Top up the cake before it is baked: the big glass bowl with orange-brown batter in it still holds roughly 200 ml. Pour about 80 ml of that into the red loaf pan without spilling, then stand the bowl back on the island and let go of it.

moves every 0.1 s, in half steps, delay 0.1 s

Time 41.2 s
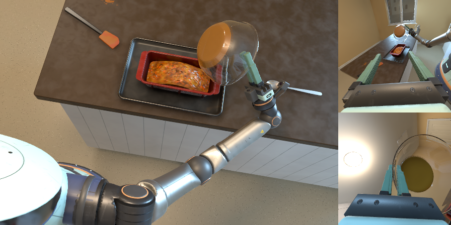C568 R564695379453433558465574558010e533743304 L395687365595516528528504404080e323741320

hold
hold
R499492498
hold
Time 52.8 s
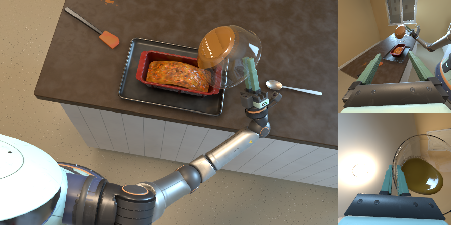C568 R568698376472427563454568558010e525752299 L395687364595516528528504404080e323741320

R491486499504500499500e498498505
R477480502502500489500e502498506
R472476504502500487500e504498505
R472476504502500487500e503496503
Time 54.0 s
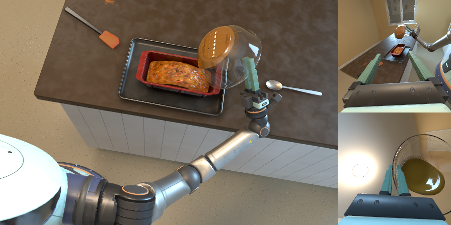C568 R568699376473427563454567558010e525752299 L395687365595516528528504404080e323741320

R489486500504500499500e498498507
R477480502501500491500e503498508
R472476504502500487500e504496505
R472476504501500485500e506496504
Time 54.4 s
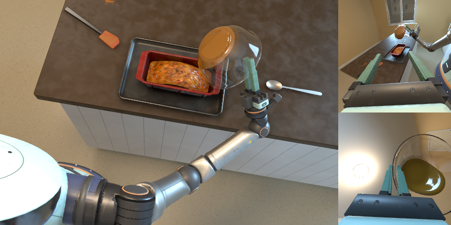C568 R565697377468430564459571557010e526751298 L395687364595516528528504404080e323741320

R480482503504500492500e502498506
R492490501504500501500e496500508
R508496497506500511500e491502510
R521504493507500519500e489504510
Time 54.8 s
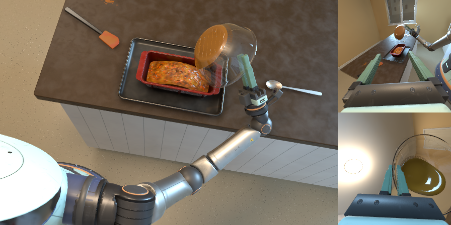C568 R562695378463433565464575556010e527751298 L395687365595516528528504404080e323741320

R517504494508500516500e489504510
R508498497e493502509
Re494502508
Re494502508
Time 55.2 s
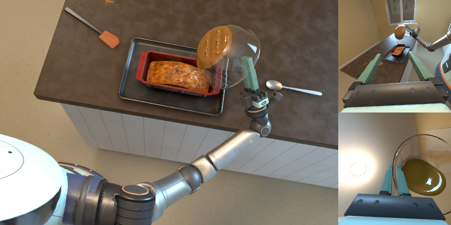C568 R565697377467430564459571557010e526751298 L395687365595516528528504404080e323741320

Re492502507
Re492500507
Re492500507
Re494502506
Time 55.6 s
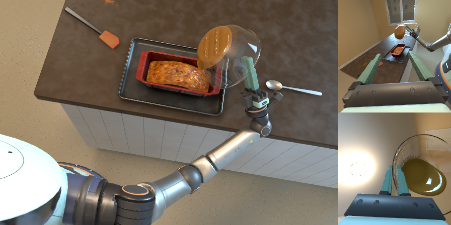C568 R565696377467430564459571557010e526751299 L395687365595516528528504404080e323741320

R498494501e494502506
Re494502506
Re494502506
Re494502506
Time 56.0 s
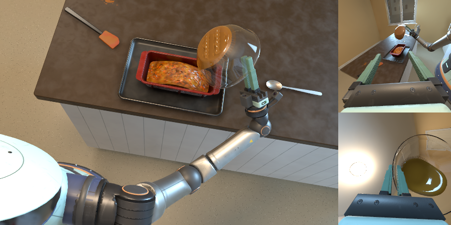C568 R565697377467430564459571557010e526751298 L395687364595516528528504404080e323741320

R499492498e492500507
Re493500509
R506496498506500511500e491502510
R518504496507500519500e487506511
